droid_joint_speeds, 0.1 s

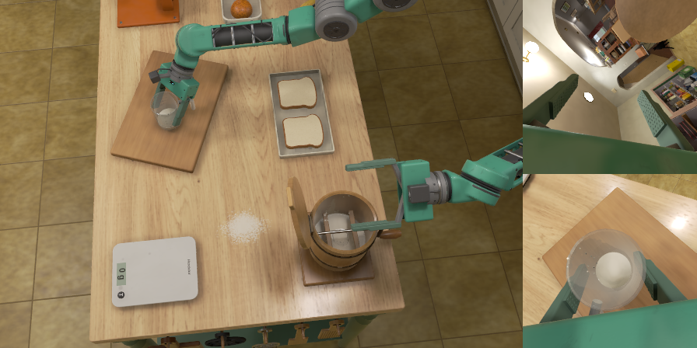R joints 52 12 21 46 50 -68 -42, 459 -650 66, 59 -3 -81, -6 -100 -1, 77. L joints -17 -33 38 106 63 -39 -6, 489 -26 444, 73 -69 -1, 57 62 -53, 104. Torso joints 561. Base. Camera 905 112 1402, -32 -29 -90, -64 76 -2

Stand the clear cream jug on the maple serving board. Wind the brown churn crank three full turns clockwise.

[0.00, 0.00, 0.00, 0.00, 0.00, 0.00, 0.00, 0.36, -0.03, -0.38, 0.16, 0.15, -0.44, -1.01, 0.27, 0.00, 0.000, 0.000, 0.000, 0.00]
